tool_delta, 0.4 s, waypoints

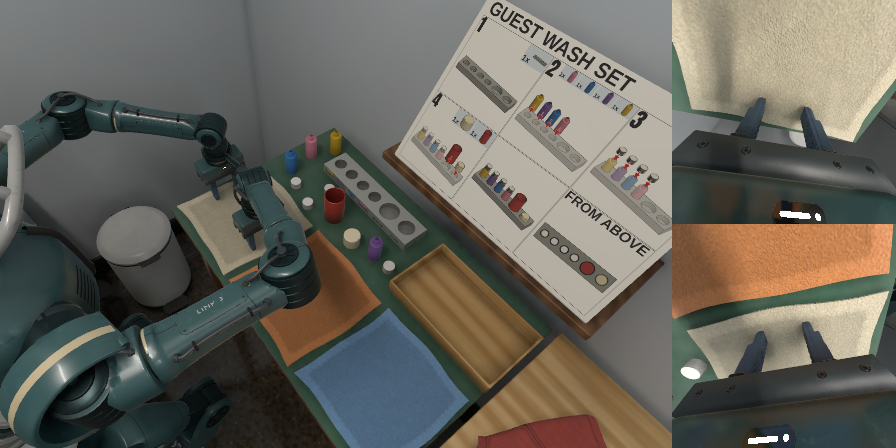R -146 922 616, -1 100 0, -79 0 -61, 50. L -255 917 766, 0 100 0, -80 0 -61, 50. Base. Camera 939, 3 81 59, 100 -4 0

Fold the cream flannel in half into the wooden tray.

R500500505 L500500506
